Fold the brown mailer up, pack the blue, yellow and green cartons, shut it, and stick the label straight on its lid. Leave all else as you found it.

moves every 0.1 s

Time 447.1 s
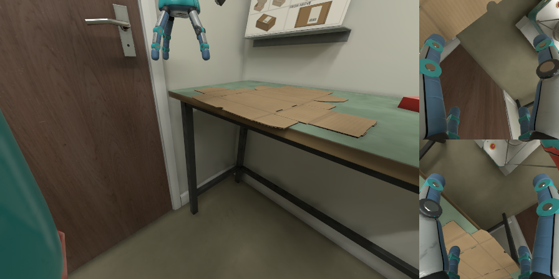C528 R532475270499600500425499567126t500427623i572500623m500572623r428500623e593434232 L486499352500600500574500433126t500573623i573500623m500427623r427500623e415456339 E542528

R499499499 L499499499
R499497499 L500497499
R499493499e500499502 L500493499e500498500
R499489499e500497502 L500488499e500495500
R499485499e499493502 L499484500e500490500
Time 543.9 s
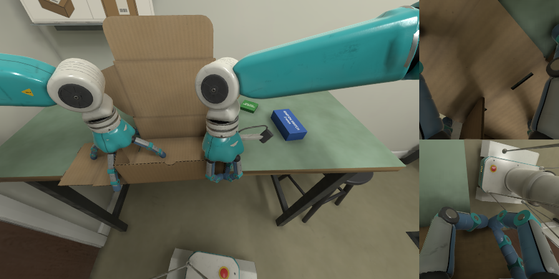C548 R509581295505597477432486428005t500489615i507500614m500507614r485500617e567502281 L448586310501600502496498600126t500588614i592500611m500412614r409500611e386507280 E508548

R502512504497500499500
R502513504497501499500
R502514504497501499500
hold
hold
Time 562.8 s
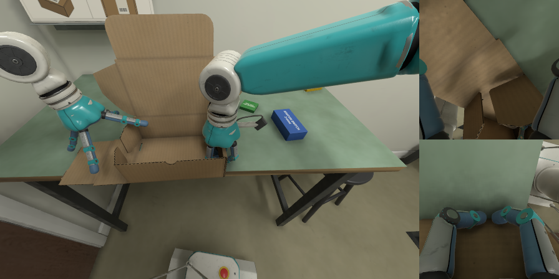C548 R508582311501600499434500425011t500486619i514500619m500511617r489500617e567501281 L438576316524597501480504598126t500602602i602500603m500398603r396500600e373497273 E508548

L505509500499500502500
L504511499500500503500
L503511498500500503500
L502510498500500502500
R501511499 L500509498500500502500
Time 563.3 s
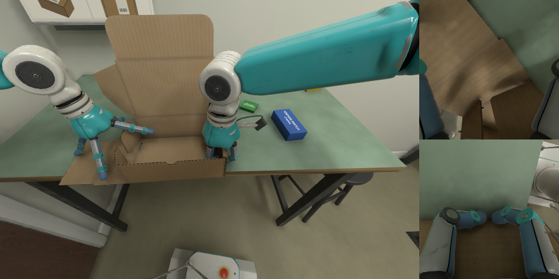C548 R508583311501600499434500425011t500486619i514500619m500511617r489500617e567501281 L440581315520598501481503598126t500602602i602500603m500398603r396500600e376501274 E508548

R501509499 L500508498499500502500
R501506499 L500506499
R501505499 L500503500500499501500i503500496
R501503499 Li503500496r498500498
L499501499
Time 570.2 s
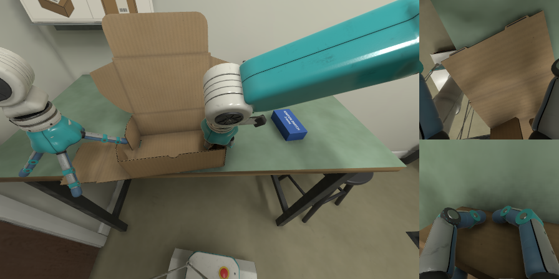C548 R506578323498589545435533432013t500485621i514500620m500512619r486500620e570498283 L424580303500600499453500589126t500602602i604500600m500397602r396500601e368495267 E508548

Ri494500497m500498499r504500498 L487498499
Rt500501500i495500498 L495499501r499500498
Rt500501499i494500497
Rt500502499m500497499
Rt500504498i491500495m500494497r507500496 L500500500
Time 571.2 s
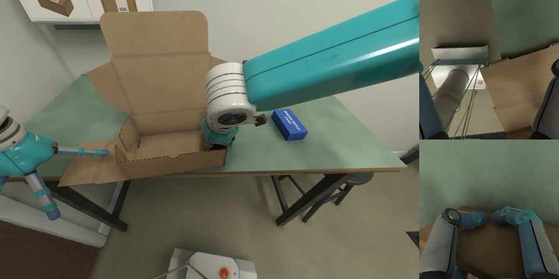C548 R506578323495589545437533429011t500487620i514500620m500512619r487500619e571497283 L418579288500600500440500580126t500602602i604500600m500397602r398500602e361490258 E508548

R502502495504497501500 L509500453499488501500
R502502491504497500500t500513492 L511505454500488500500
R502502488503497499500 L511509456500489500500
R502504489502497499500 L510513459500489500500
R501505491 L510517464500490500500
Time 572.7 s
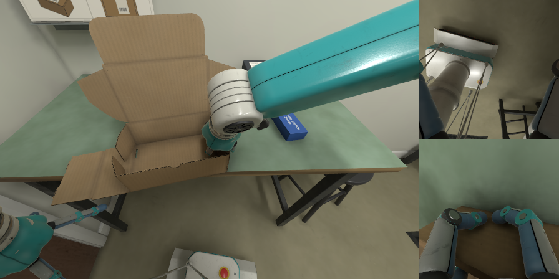C548 R506578319494589545442533426011t500487620i514500620m500512619r487500620e573497283 L425596259500600499420501560126t500602602i604500600m500397601r398500602e364507242 E508548

L500498511500497500500
R502514496504501501500 L501492513500495500500
L503485512500495500500
L502478511500497500500
L502474511500498500500t500502497i500500501m500499499r497500497
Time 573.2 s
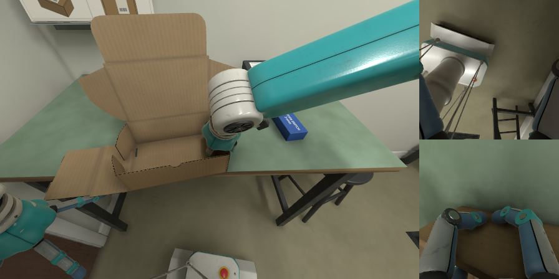C548 R506578319494589545442533426011t500487620i514500620m500512619r488500620e573497283 L426591265500600499416501555126t500602602i604500600m500397601r399500603e363505245 E508548

L504473514t500502498i500500499r496500496
R500514495 L507474515t500500501i499500501m500501501r498500498e500491515
L512476518t500501500i498500503m500502503r498500498
L515479519t500497504i492500508m500507507r503500503
L517482519t500492508i484500513m500515513r513500511
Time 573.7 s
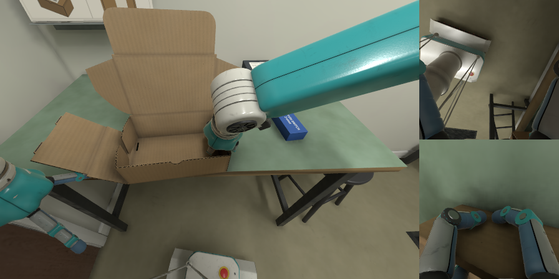C548 R507578319493589545441533426012t500486620i514500620m500511619r489500619e573497283 L430578273500600499416500554126t500602602i600500605m500399604r400500605e364502253 E508548

L518485517t500491509i482500514m500517514r516500513
L516489514t500487511i475500515m500524515r523500514
L512493510t500489508i480500510m500520511r518500510
L506497506t500505494i515500488m500487489r485500487
L502499502t500509491r474500480
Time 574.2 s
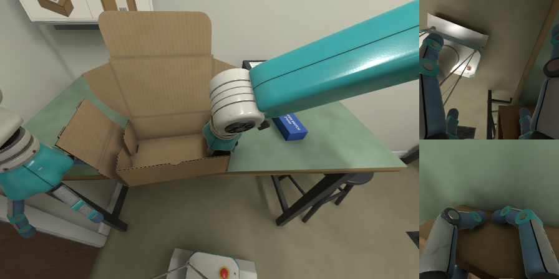C548 R507578319494589545441533426011t500486620i514500620m500511619r489500619e573497283 L437573279500600499416501554126t500589614i576500621m500422621r423500621e368505259 E508548

Lr471500476
Lr479500479
Lr486500484
hold
L500499501
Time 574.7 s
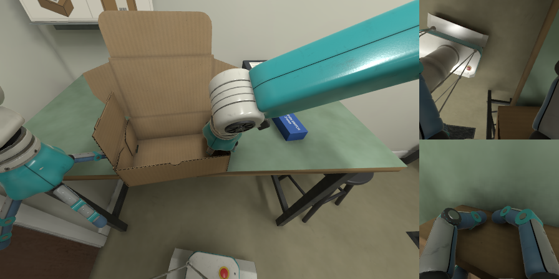C548 R507578319494589545441533426011t500486620i514500620m500511619r489500619e573497283 L437573279500600499415501553126t500598605i598500607m500403607r396500600e369505259 E508548

Lr496500494
L500497501t500498501i499500501m500499500r501500501
L500494502500501500500r503500504
R499514496504501500500 L500489504t500496503i496500502m500504502r509500508
L500483506500502500500i495500504m500505504r501500501
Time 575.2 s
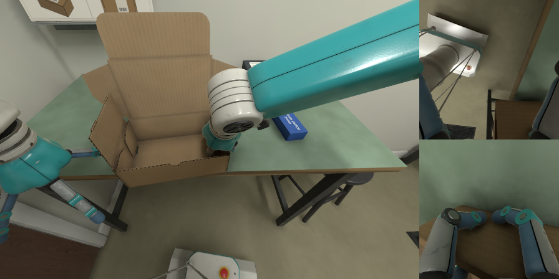C548 R506578319495589545442534426011t500486620i514500620m500511619r489500619e573497283 L437570280500600499416501554126t500595607i595500609m500404609r403500608e368504260 E508548

R500515496504501500500 L500480507500503500500t500491506i486500510m500514510r507500506
R500515496504501499500 L500480507t500482510i473500514m500527514r518500512
L500482507500502500500t500482510i471500513m500528513r521500513
R500515496505501500500 L501485507t500501501i504500497m500497497r498500498
L502487507t500505499i512500494m500489494r494500495e501492508
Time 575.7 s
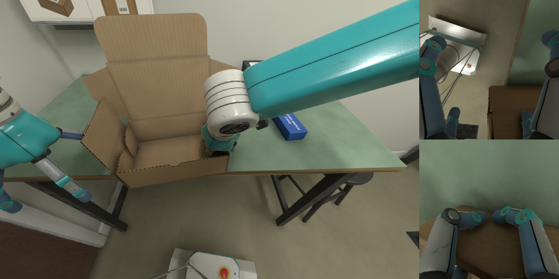C548 R506578319497589546442536427011t500486620i514500620m500511619r489500619e571497283 L438560284500600499418500557126t500582616i575500620m500424620r418500618e368499264 E508548

L502488506t500505499i513500495m500489496r496500498
L502488506t500498502m500497499
L502488506r503500502
L502488507t500496503i496500502m500503502r504500502
L503489507t500497502m500503502
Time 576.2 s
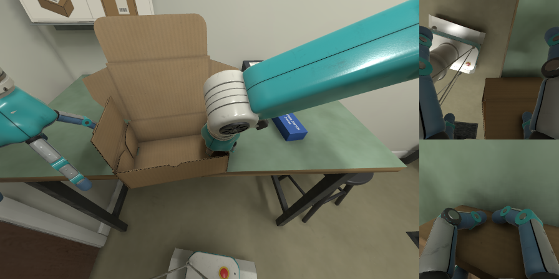C548 R506578319497589546442536427011t500486620i514500620m500511619r489500619e571497283 L439554287500600499418500557126t500582618i582500618m500417617r420500619e369496268 E508548

L504491507t500495503i494500503m500506503r504500502
L507494508t500495502i492500504m500507503r506500503
L509496509t500489504i483500507m500516506r516500506
L509498510t500480506i469500508m500530508r530500507
L509499510t500478506i468500507m500532507r531500506
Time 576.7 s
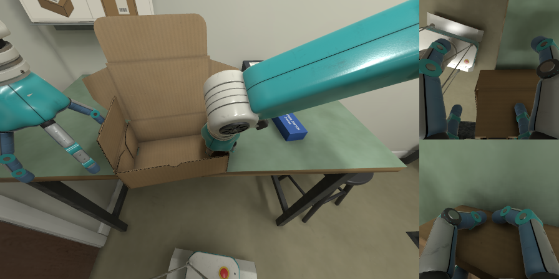C548 R506578319497589546442536427011t500486620i514500620m500511619r489500619e571497283 L443552292500600499418500557114t500566624i560500626m500439625r442500626e372497272 E508548

L510499509t500485505i479500505m500521505r520500504
L510500509t500495502i494500501m500506502r505500501
L509501509t500513497i522500495m500479496r476500495
L508502509t500512496i521500495m500481495r477500495
L508503508t500509496i517500495r480500495
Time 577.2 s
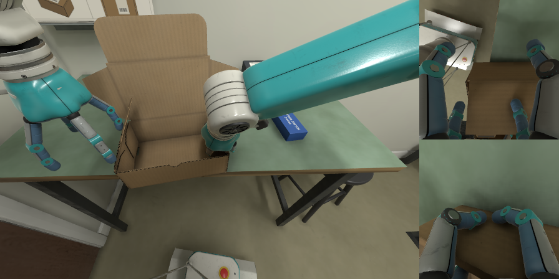C548 R506578319497589546442536427011t500486620i514500620m500511619r489500619e571497283 L447553296500600499418500557113t500565625i561500626m500439626r445500627e377500277 E508548

L508504509t500499498i504500497m500496497r490500496
L508504509i501500499m500498499
L508505508t500495500i497500499m500503499r498500498
L508505508t500495500i499500500m500501500r497500499
L507505508t500488501i490500502m500510502r506500501
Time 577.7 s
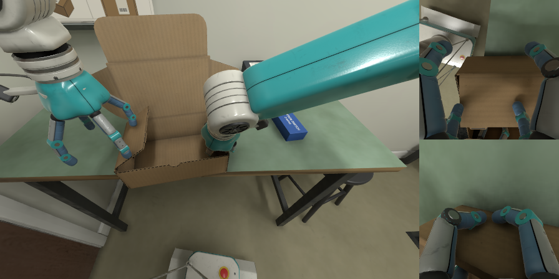C548 R506578319497589546442536427011t500486620i514500620m500511619r489500619e571497283 L451555300500600499418500557112t500562623i564500623m500436623r441500624e382502279 E508548

L507506507t500479500i476500502m500524502r521500501
L506507507t500480500i473500502m500527502r523500501
L504507506t500475496i463500496m500537496r535500495
L504507505i474500494m500526494r526500493
L504508505t500514500i516500498m500483498r482500498
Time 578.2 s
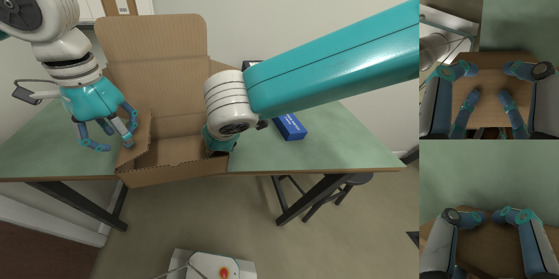C548 R506578319497589546442536427011t500486620i514500620m500511619r489500619e571497283 L455559303500600499418500557045t500532621i527500623m500474623r474500622e385505281 E508548

L505508506t500517502i522500500m500473500r477500501
L506509506t500519502i525500501m500463500r468500502
L506510505t500497500i501500499m500486498r490500500
L506512504t500501500i503500500m500494499r487500499
L505515504t500499500i499500500m500505501r499500500
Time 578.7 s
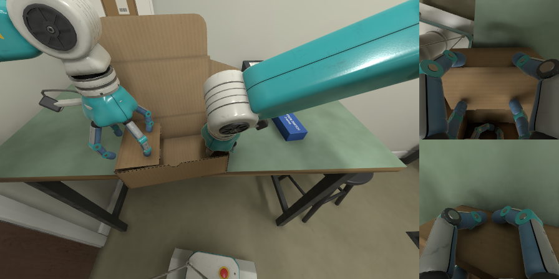C548 R506578319497589546442536427011t500486620i514500620m500511619r489500619e571497283 L458564306500600499418500557087t500546624i546500623m500445622r450500623e389507282 E508548

L503516504i502500500m500507501r501500500
L500515504501500500500t500498500i498500500r505500501
L498511504t500501499m500505500r506500500
L497508504502500501500i495500499m500505500r505500500
L497507504504500501500i496500500m500505500r505500500
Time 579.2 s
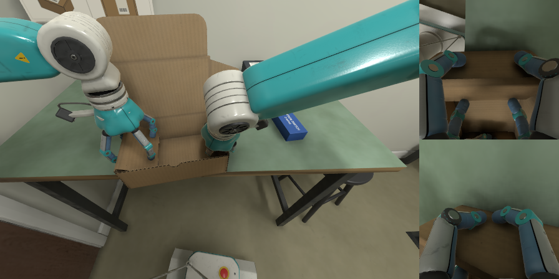C548 R506578319497589546442536427011t500486620i514500620m500511619r489500619e571497283 L458571308499600502418498557084t500548623i545500623m500450623r453500623e391510281 E508548

L497507503504500501500t500501500i495500500m500505500r505500500
L496506503503500501500i500500501m500506500r505500500
L496506503503500501500i501500500m500511500r505500500
L496506503503500501500m500511500r505500500
L496506504503500501500m500512500r505500500
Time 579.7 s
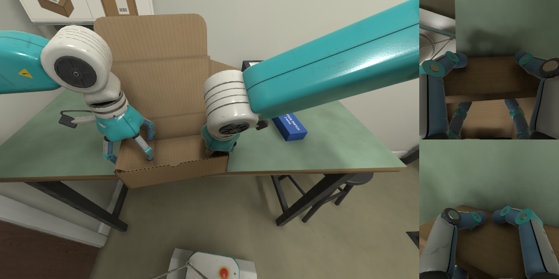C548 R506578319497589546442536427011t500486620i514500620m500511619r489500619e571497283 L457575309498600508418494557079t500549623i544500623m500457623r460500623e390511280 E508548

L497505504503500500500m500506500r505500500
L497505504504500500500m500498500r505500500
L497505503503500501500m500497500r505500500
L497505503502500501500r505500500
L497505502502500501500t500498500i498500500m500502500r502500500
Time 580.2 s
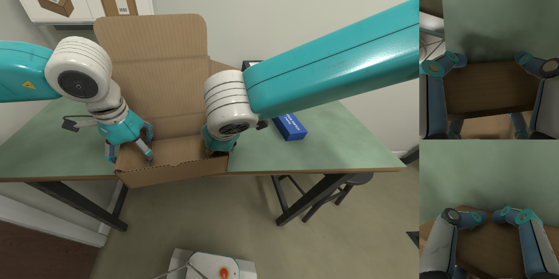C548 R506578319497589546442536427011t500486620i514500620m500511619r489500619e571497283 L455577311498599513418491557079t500549623i544500623m500457623r465500623e389512278 E508548

L496505502502500500500t500492500i490500499m500510499r509500498
L497504502502500500500
L497504502t500493500i490500499m500510499r509500498
L497503501t500493499i491500499m500509499r510500498
L496502501t500492499i491500498m500510498r511500498
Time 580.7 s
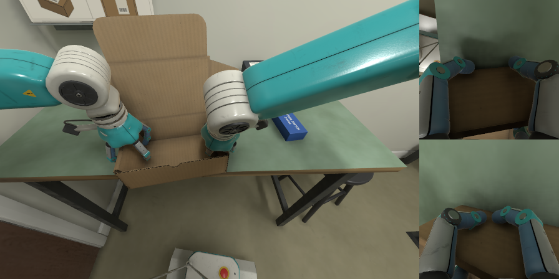C548 R506578319497589546442536427011t500486620i514500620m500511619r489500619e571497283 L454580312497599516418489556058t500539623i532500622m500468622r473500622e389513277 E508548

L496501501501500500500t500492499i490500498m500511498r512500497
L495501500t500493499i491500498m500511498r513500497
L494502499t500493499i492500498m500512497r514500496
Lt500494499i492500498m500513496r515500495
Lt500495499i491500497m500514495r516500494
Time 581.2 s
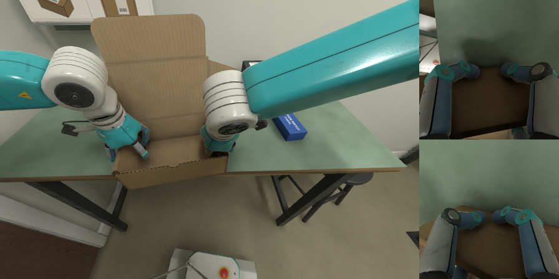C548 R506578318496589545442535426011t500486620i514500620m500511619r489500619e571497283 L453580312498598517418489557043t500529621i525500621m500472622r476500622e388513276 E508548

Lt500496499i490500497m500515495r517500494
Lt500496499i489500496m500515495r518500493
Lt500495498i488500495m500515494r518500492
Lt500495498i486500495r517500492
L497501501t500494498i486500494m500512495r517500492
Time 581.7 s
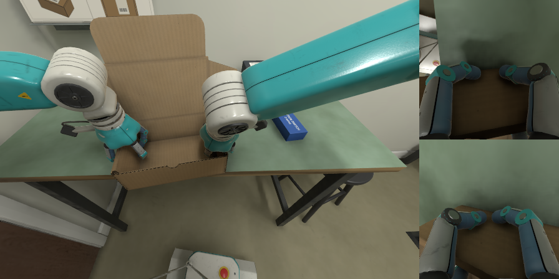C548 R505578318496589545442535426011t500486620i514500620m500511619r489500619e571498283 L453580312498599517418488556032t500525620i523500620m500480619r482500621e387513276 E508548

Li485500494r516500492
Lt500495498i485501493m500510496r516501491
Lt500495498i484501493r516501491
Lt500494497i484501492m501509496r516501491
Li484501492m501509496r516501491
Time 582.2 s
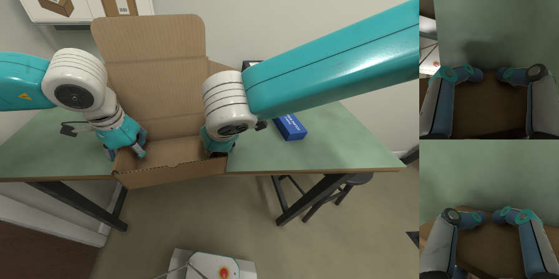C548 R505578318496589545442535426011t500486620i514500620m500511619r489500619e571498283 L452580312497599517418488556023t500521619i519500619m500485618r487500619e387512276 E508548

Lt500495498i483501491m501509496r516501491
Lt500495498i483502490m501508496r515502490
Lt500490496i477502487m501511495r518502489
Lt500488495i475502486m502512495r521502488
Lt500488495m500517490r523500486
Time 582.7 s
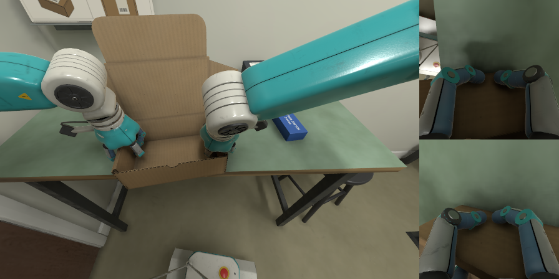C548 R506578318496589546442535427011t500486620i514500620m500511619r489500619e571498283 L452580312497599517418488557013t500517618i517500619m500490617r491500618e387512276 E508548

Lt500488495i475500485m500518488r524500484
Lt500487493i473500483m500519486r525500481
Li473500481r525500480
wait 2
L499498500507499502500t500489494i476500485m500516488r522500483
L498497499514499503500t500493496i480500489m500512492r518500488e495502494
L497497498518499503500t500496498i484500492m500508495r515500491
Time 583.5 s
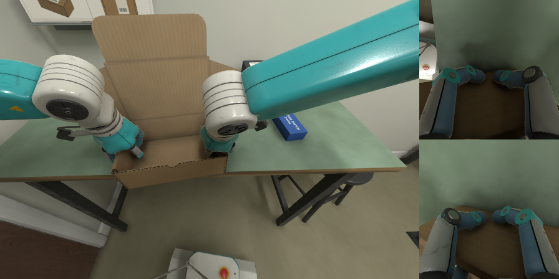C548 R505578318496589545442535427011t500486620i514500620m500511619r489500619e571498283 L452579311495595530419479554013t500517619i517500620m500491617r492500620e387513275 E508548

L498498498520500504500t500498499i487500494m500506497r512500493e498505493
L501500498516500503500t500499500i490500496m500504498r511500494e503489514
L498502500510499502500t500501500i492500497m500503498r509500494e507471533
L497505503506499501500i492500497m500502499r508500495e508475527
L497509503i493500497m500502499r507500495e508491513
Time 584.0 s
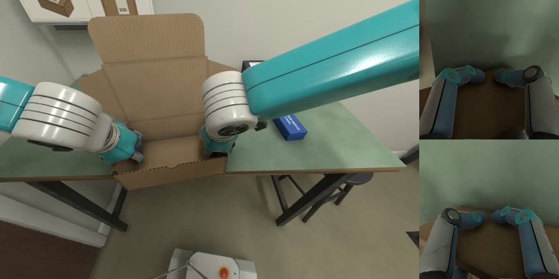C548 R505578318496589546442535426011t500486620i514500620m500511619r488500619e571498283 L452579311494588546420468550015t500519619i517500620m500490618r492500620e387505283 E508548

L497511502i494500497m500501499r506500496e508500506
L497513502t500501500e508505503
R505516499504501500500 Lt500501501m500501500e507508500
Lm500500501r506500497
Li495500499
Li496500499
